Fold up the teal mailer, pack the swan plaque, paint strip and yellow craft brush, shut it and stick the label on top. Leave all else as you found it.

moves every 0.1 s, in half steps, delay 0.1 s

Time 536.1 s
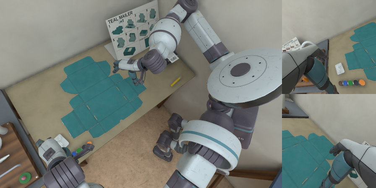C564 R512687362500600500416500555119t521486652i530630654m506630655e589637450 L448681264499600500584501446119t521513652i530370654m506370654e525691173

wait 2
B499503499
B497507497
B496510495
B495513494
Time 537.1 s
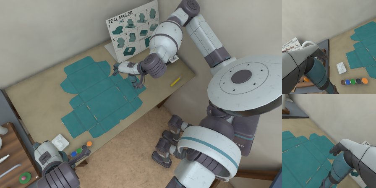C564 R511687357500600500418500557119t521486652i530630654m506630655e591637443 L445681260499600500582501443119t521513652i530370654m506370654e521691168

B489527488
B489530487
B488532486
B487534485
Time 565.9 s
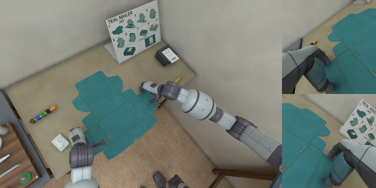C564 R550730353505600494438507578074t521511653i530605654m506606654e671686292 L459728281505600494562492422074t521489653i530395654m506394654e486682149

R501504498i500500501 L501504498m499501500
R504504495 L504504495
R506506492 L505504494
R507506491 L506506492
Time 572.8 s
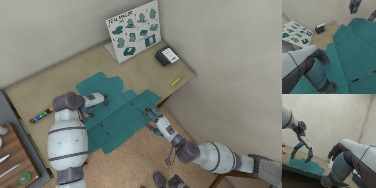C564 R546693305446569549467429563070t522510654i530601655m506600654e698695246 L477711324508599491436498423078t522490653i530394655m505389656e477662203

R544470548489498491500t501526497i500485498m500493499e544458576 L493442525497474500500m501505499
R527494562481496485500t500499500i500499500m500501501e527454601 L491456531497466500500
R513518567475494480500t499494501m500502501e512452614 L490462533500462500500
R507532569471494475500t499493501i500505501m500501501e501450618 L489466530502462501500m500501500
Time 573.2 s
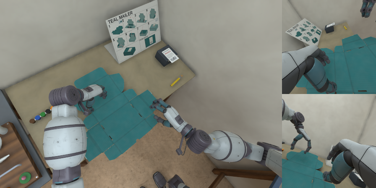C564 R552690315450577541461438568055t522521653i530595654m506598654e704688259 L475701329509599491452497413075t522490653i530394655m506394655e475660204

R504536569471494475500t500499500i500502500m500499500e493448615 L490466528502460501500
R502534571470492476500m500501500e488444608 L491464531500460503500
R504540569469492475500m500501500e486444598 L491468531500460503500
R505536571469494475500 L492466532500460503500
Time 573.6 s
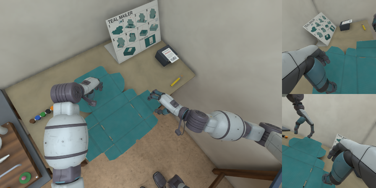C564 R554699329463591521448461576061t521518654i530599655m506599655e703678283 L473693336511599494479496402075t522490653i530394655m506394655e475659204

R504538569469494475500 L491464531502460501500
R503540564472494478500 L494466531502462501500
R501544557477494481500 L492464532500462503500
R498550547481496485500 L492464532500460503500
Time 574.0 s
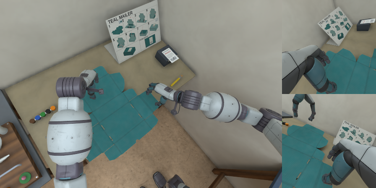C564 R555707342479598500440487579061t521517654i530599655m506599655e698668299 L471685343512599498507497400075t522490653i530394655m506394655e475658207

R497556536487498490500 L494464531500460503500
R496560525492500497500 L494466531500462503500
R493564515497500498500 L494464531499462504500
R495564509 L491466531499462504500
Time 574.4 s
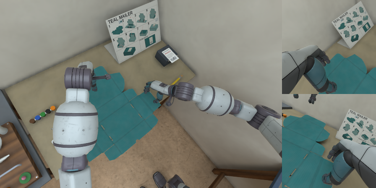C564 R554719348485598491439498579061t521517654i530599655m506599655e692668303 L470677350511599501536497407075t522490653i530394655m506394655e477656214

R495558506 L492470532500464503500
R498548503 L487484533500470503500
R499534502 L483496538500476503500
R500520500e502502497 L476514540500484503500
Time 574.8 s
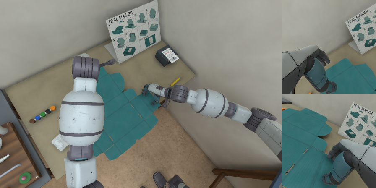C564 R553730350485599491438498579061t521517654i530599655m506598654e689672301 L467672357509599504557498418075t522490653i530394655m506395655e481652222

R502520497 L472530542499492502500
Rt500499500 L468542544499496502500
Rm500501501 L466544547
R501520498499500502500 L474534533
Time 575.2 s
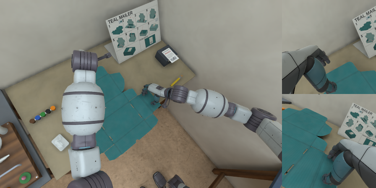C564 R553730350486599492438498579061t521517653i530599655m506598654e689672301 L461678365509600504563497422075t522490653i530394655m506395655e485649230

Rm499502502 L488514516
hold
Rm499503502
hold
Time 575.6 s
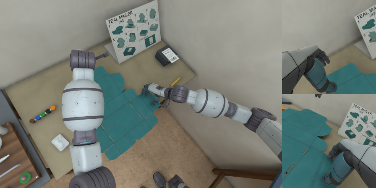C564 R553730350485599492438497579061t521517653i530599655m506598654e689672301 L459680368508600504562498422075t522490653i530394655m506395655e486647233

Rt500499500
Rm500503502
Rm500504502 L499502507
Rt500499500
L498500506
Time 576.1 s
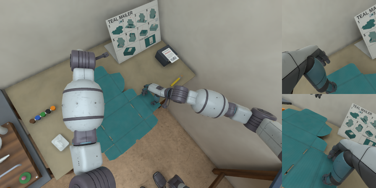C564 R553730350485599492438497579061t521517653i530599655m506598654e689672301 L459681368508600504562498422075t522490653i530394655m506395655e487647233

Rm499505502
hold
L499512504498500499500e496494502
L493546509494500495500
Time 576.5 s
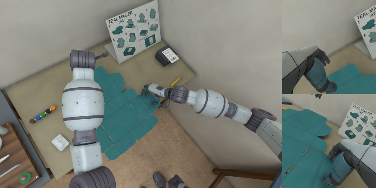C564 R553730350485599492438497579061t521517653i530599655m506598654e689672301 L459681368508600504562498422075t522490653i530394655m506395655e487647233

Rm500506502 L486578514491500493500
Rt500498501 L486594517489500491500
L485588516489500494500
L490580513492500497500
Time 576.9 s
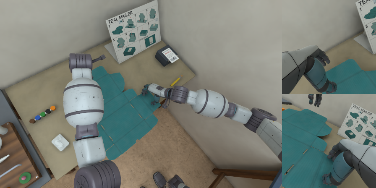C564 R553730350485599492438497579061t521517653i530599655m506598654e690672301 L456696370514599497562489422075t522490653i530394655m506395655e490645238

L494570508497500498500
Rm499507503 L500556500498498499500
R501520498 L507538491
Rt500497500 L516520480503500502500
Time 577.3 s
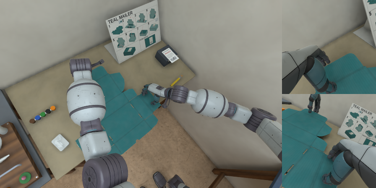C564 R553729350485599492438497579061t521517654i530599655m506598654e689672301 L456709371516599494562485423075t522490653i530394655m506395655e496644244

L524496470508500506500
Rm499508502 L529456467513498510500
L531426464516498512500i500501500e461546418
Rm500509502 L537416460514500511500e462532429
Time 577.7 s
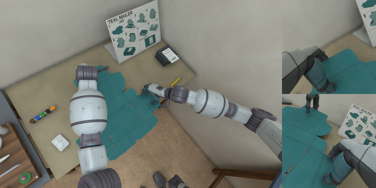C564 R553729350485599492438497579061t521517653i530599655m506598655e690672301 L461704365510599501563495423076t522490653i530392654m506395655e492655232

L539420457509500507500i500504500e469522442
Rm500509502 L542426454506500505500
Rm500509502 L546430452505500504500i500504500
L548434446503500502500
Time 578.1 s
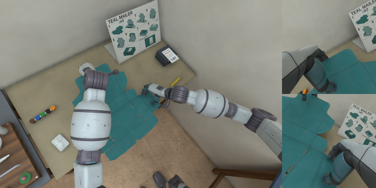C564 R553729350485598492438497579061t521517653i530599655m506598654e690672301 L469687355503599510564506423075t522490653i530394654m506395655e485661218

Rt501497500m499510502 L552438441503500502500i500503501
L554442438502500504500
L554448435500500503500e484508462
Rt501496500 L557456435502500501500e486508463
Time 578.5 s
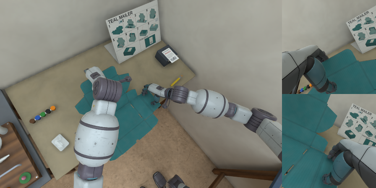C564 R553730350485598492438497579061t521517653i530599655m506599654e690672301 L482672340499599514564512424074t522490653i530396655m506395655e481665206

Rm499510502 L558462431
L562470429499500502500i500501499
L562474429
Rm499511502 L564484426i500500499
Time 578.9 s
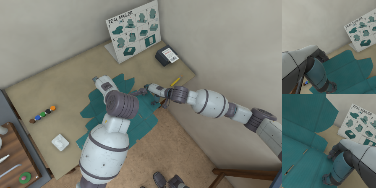C564 R553730350485599492438497579061t521517653i530599655m506599654e690672301 L493666326498599516564514424074t522490653i530396655m506395655e480668200

L562490424498504499500e498514460
Rt502496501 L559500422494510498500e494510457
L557504422492514497500e494510457
Rm500510502 L557514422491518495500i499500501e496512453
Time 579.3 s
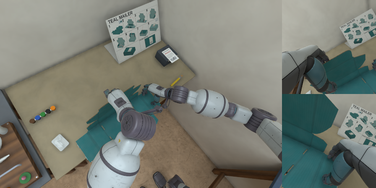C564 R553729350485598492438497579062t521517653i530599655m505601654e690672301 L506664310499599515561513422074t522489653i530395654m506395655e480671191

Rm500509502 L555520424491518495500e499514450
Rm500508502 L552528424489518494500e499514446
R501520498 L551536426489518494500e503514441
L550544427492518494500i500502500e504514434
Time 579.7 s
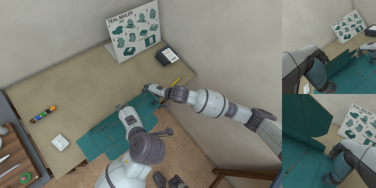C564 R553729350485599492438497579062t522517653i530599655m506601654e690672301 L518669293503599510550508414075t522489653i529394655m506395655e480675180

Rm499507502 L549550432492516494500
L547560435492516494500i501502500
Rt501495500 L543564440495514496500
L542572441497514498500
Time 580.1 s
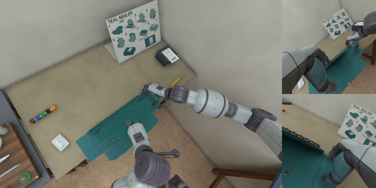C564 R553729350485599492438497579062t522517654i530599655m506601654e690672301 L528679278507600505540502408075t522489653i530395655m506395655e481678165

Rm500506502 L536566452497512498500
L518540474i500501499
L499506502
Rm499505502 L478470531500494500500
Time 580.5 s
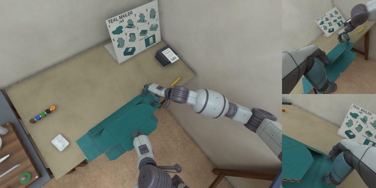C564 R553729350485599492438497579063t522516653i530599655m506601655e690672301 L534689270508600504534501406074t522489653i530395654m506395655e483680151

L465444551500490500500e485490570
L460436560502488501500e484484582
Rm500505502 L456438565503486502500
Rm500505502 L457444568503484502500i500499501
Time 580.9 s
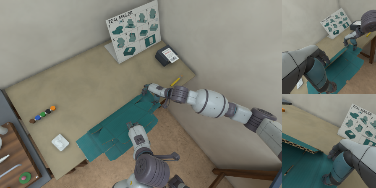C564 R553729350485599492438497579063t522516653i530599655m506600655e690672301 L527678279507600506541503409074t522489653i530396654m506395655e481678162

Rt500497500 L455448569503484505500
L452448570505484507500
Rt500498500m499504502 L454446568506484505500
L457442563505486504500e489472568
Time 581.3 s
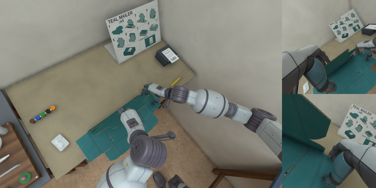C564 R553729350485599492438496579063t522516653i530599655m506600655e690672301 L517667293503600509551507414075t522489653i530394655m506395655e480675178

L461434559505488504500e487466568
L465426554505490504500e488462570
L472432542503492502500e491466559
Rt500499500 L486460524502494501500
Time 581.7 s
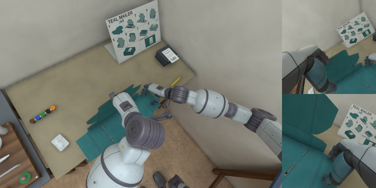C564 R553729350485599493438496579063t521516653i530599655m506600655e690672301 L510652305501599513558510419075t522489653i530395655m506395655e478669193

L494488511502498501500
hold
Rm500503501
Rt500499500 L499502502
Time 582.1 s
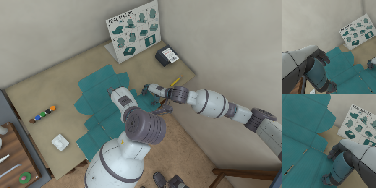C564 R553729350484599493438496579063t521516653i530599655m505600655e690672300 L509649306500599513559511420075t522489653i530395655m506395655e477666198

hold
L499504502
Rt500500501
Rm500502502
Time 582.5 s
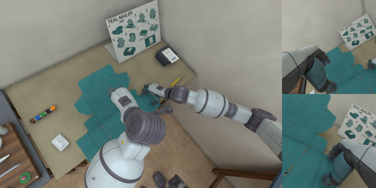C564 R553730350485598492438496579063t522516653i530599655m506600654e690672301 L508649306500599514559511420075t522489653i530395655m506395655e477666197

L499502502
hold
Rt500499500i500502500m500503501 Lt500499500m500501500
R503506492t500495500i500505500m500507501 L492524497499510502500t500495500i500503500m500504500
R506484487499500502500i500504500 L486554486497526500500t500492500i500507500m500508500
R506470469506500505500m499506501 L479574478496536502500t499490500i500509500m500510500
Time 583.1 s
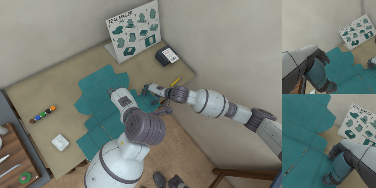C564 R553729349485599492438497579066t522515654i530601655m506602655e690672301 L508650306500599513557511419072t522488653i530395655m506396655e477666195

R507462449513502510500t500499499m500500499 L479576475497540500500t499489500i500510500m500511500
R509474428517504514500m500497499 L480578477497540500500t500491500i500506500m500505500
R511482419520504516500t500501500 L482578481497538500500t500498500i500506500m500505500
R510486413523504519500 L483578489497538500500t500498500i500505500e482492432
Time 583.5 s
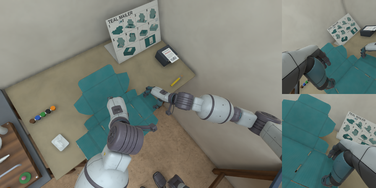C564 R555723341479598500440487579072t522512653i530603654m506606655e697673294 L504666301501600510533509406048t521476653i530407655m506408655e473669177

R511488412526504518500 L481578495497540500500t500499500i500503500m500502500e484488446
R510488411526504518500 L483578499497540500500t500501500m500501500
R508488409526504518500e532538382 L485574503497538500500t500498500
R510488411525504520500e526538370 L487574507497538500500
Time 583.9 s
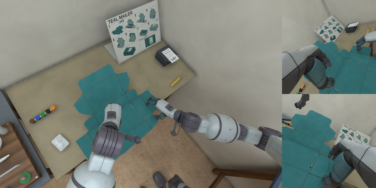C564 R556719321465591520446463576071t522513653i530603654m506604655e706683269 L500683300502600506501506400044t521475653i530411655m506411655e470666165

R510488411527504521500e523536355 L487572513497538500500t500498500
R511494412526504518500 L487574513496540502500
R506494418528504520500 L487568513496540502500
R502506430525504520500 L487570510497538500500
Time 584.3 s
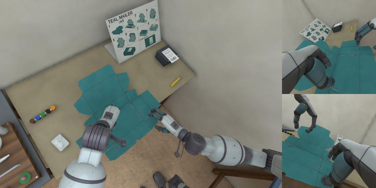C564 R558716306455582535454445569071t522513653i530603654m506604655e709688246 L498696302501600503476504403042t521473653i530411655m506411655e469665166

R495520442523504519500e471520331 L488568511497534500500
R488532460522506517500e460516364 L488564511499532502500
R481546472520504516500e463514425 L490564510497528500500
R475550483519502515500e472514490 L493568505497522500500
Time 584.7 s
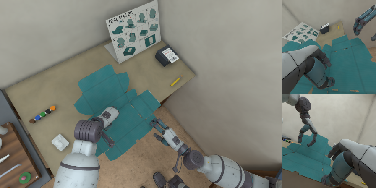C564 R557718294446568550464428560071t522513653i530603654m506604655e705692214 L495710304501600501452501412042t521473653i530411655m506411655e469665171

R471548495516502512500e476518530 L499568504499512502500
R469540506511502512500e471520543 L499562502499506502500
R468530515508500509500e469520536 L501554498
R469516524505500504500e468518531 L500540500
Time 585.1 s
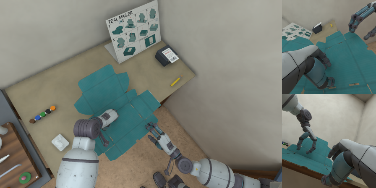C564 R551727293442556558473419551071t522513653i530603654m506604655e699696216 L494724305500600499442500418042t521473653i530411655m506411655e472668174

R471508530e468516521 L500534500
R478504528500500500500e473512514 L500526500
R488502516 L498526496
hold
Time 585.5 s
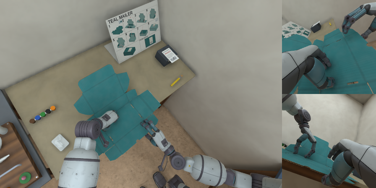C564 R544729298440553560475417549071t522513653i530603654m506604655e692699221 L494728306500600500442500418041t521473653i530412655m506412654e474669175

R498502503
hold
Lt500499500i499498500
hold
R495498506 Lm500499500
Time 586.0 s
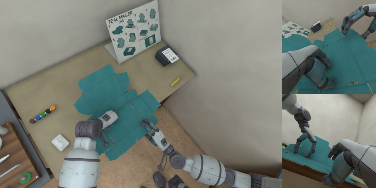C564 R544729299440554560474417549071t522513653i530603654m506604655e692700222 L494728306500600500442500418041t521473653i530412654m506412654e474669175

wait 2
Li500498501
Lm500499501
R496498505 Lt501499501
R494488508492500494500
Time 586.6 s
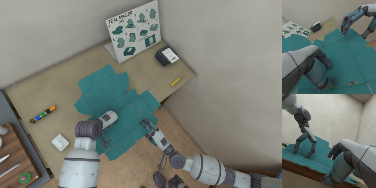C564 R544729299440554560474417549071t522512653i530603654m506604655e692700222 L494728306500600500442500418041t521473653i530412654m506412654e473669175

R490472513486500486500
R488460516482498484500e468506434 Lt501499500
R488462516481496485500e482504484 Li500497501m499498501
R486466517482496488500t500504500e503504548
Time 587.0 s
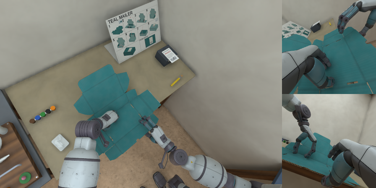C564 R542723301446566552466426558074t521509653i530603654m506604655e687701212 L494728306500600500442500418041t521472653i530411655m506411655e474669175

R485472519481496485500e516500599
R480474522477496481500t500505500e511498637 Lt501500500
R472468529472496478500t500506500 Lm500499500
R468474534469494475500t501507500
